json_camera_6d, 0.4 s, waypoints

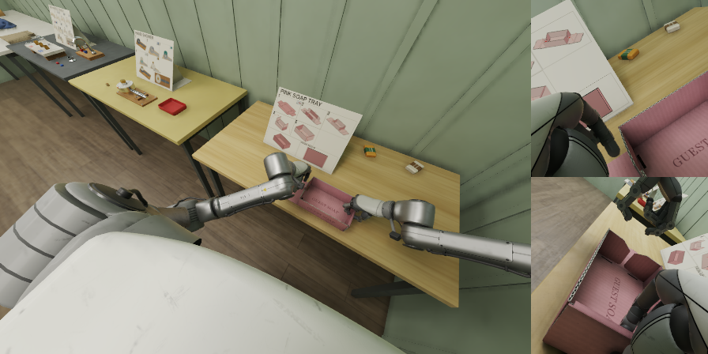R 352 156 739, -10 50 86, -74 -62 28, 2, tips 17 35 122, 20 58 122, 7 50 65, -11 46 61. L 153 32 747, 17 63 76, -65 65 -40, 21, tips 15 -23 122, 17 -75 123, 7 -47 80, -11 -44 71. Base. Camera 1524, 0 -59 -81
{"right": {"position": [0.352, 0.156, 0.739], "rotation": [-0.670, 0.605, -0.429, -0.735, -0.619, 0.275], "gripper": 0.002, "thumb": [0.017, 0.035, 0.122], "index": [0.020, 0.058, 0.122], "middle": [0.007, 0.050, 0.065], "ring": [-0.011, 0.046, 0.061]}, "left": {"position": [0.153, 0.032, 0.747], "rotation": [0.744, 0.424, -0.516, -0.647, 0.650, -0.399], "gripper": 0.021, "thumb": [0.015, -0.023, 0.122], "index": [0.017, -0.075, 0.123], "middle": [0.007, -0.047, 0.080], "ring": [-0.011, -0.044, 0.071]}, "base": [0.000, 0.000, 0.000]}

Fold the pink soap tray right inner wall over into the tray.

{"right": {"position": [0.351, 0.170, 0.748], "rotation": [-0.673, 0.596, -0.438, -0.732, -0.622, 0.278], "gripper": 0.000, "thumb": [0.018, 0.042, 0.121], "index": [0.020, 0.057, 0.121], "middle": [0.007, 0.049, 0.068], "ring": [-0.011, 0.046, 0.061]}, "left": {"position": [0.121, 0.011, 0.757], "rotation": [0.644, 0.529, -0.553, -0.747, 0.589, -0.307], "gripper": 0.018, "thumb": [0.015, -0.027, 0.122], "index": [0.017, -0.074, 0.123], "middle": [0.006, -0.047, 0.080], "ring": [-0.011, -0.043, 0.071]}, "base": [0.000, 0.000, 0.000]}
